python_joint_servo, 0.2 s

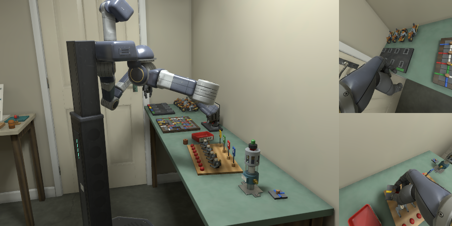R joints 58 76 -104 118 32 -94 149, 474 -256 156, 43 21 -88, 26 -96 -10, 2, tips 15 35 124, 16 59 126, 6 45 64, -10 41 57, -22 42 52. L joints 61 41 -35 93 22 -88 7, 503 467 172, 0 0 -100, -91 -42 0, 20, tips 15 -22 125, 15 -72 126, 6 -44 74, -10 -40 66, -21 -40 59. Torso joints 611. Base. Camera -519 -1276 566, 55 79 -25, 82 -58 -2
right.servo_j([1.007, 1.331, -1.808, 2.056, 0.560, -1.636, 2.600])
right.gripper.move(0.002)
right.move_thumb(0.015, 0.035, 0.124)
right.move_index(0.016, 0.059, 0.126)
right.move_middle(0.006, 0.045, 0.064)
right.move_ring(-0.010, 0.041, 0.057)
right.move_little(-0.022, 0.042, 0.052)
left.servo_j([1.060, 0.715, -0.617, 1.618, 0.390, -1.531, 0.126])
left.gripper.move(0.020)
left.move_thumb(0.015, -0.022, 0.125)
left.move_index(0.015, -0.072, 0.126)
left.move_middle(0.006, -0.044, 0.074)
left.move_ring(-0.010, -0.040, 0.066)
left.move_little(-0.021, -0.040, 0.059)
torso.move(0.611)
base.move(0.000, 0.000, 0.000)

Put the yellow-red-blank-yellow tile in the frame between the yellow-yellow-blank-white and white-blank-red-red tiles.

right.servo_j([0.833, 1.288, -1.808, 2.032, 0.533, -1.683, 2.636])
right.gripper.move(0.000)
right.move_thumb(0.016, 0.042, 0.122)
right.move_index(0.017, 0.052, 0.123)
right.move_ring(-0.011, 0.042, 0.057)
right.move_little(-0.021, 0.041, 0.053)
left.servo_j([1.061, 0.714, -0.617, 1.618, 0.390, -1.530, 0.125])
left.move_thumb(0.015, -0.023, 0.125)
left.move_index(0.015, -0.071, 0.126)
left.move_middle(0.007, -0.043, 0.073)
left.move_ring(-0.010, -0.040, 0.065)
left.move_little(-0.022, -0.040, 0.059)
